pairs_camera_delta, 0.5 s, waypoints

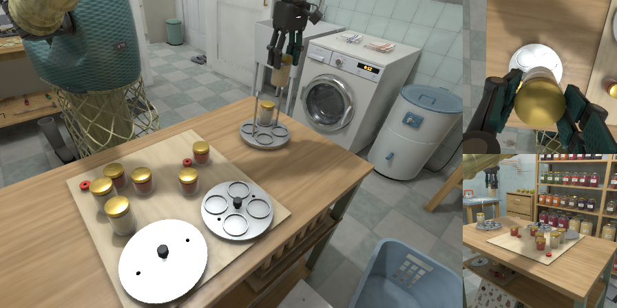R 153 -280 734, -4 76 65, -86 31 -41, 54. Base. Camera 565, 3 -76 -65

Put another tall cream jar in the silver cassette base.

position x=+36 y=+56 z=+81 rotation rx=+0.1 ry=+0.2 rz=-0.3 grip=-8 | base forward=+0 left=+0 turn_left=+0.0
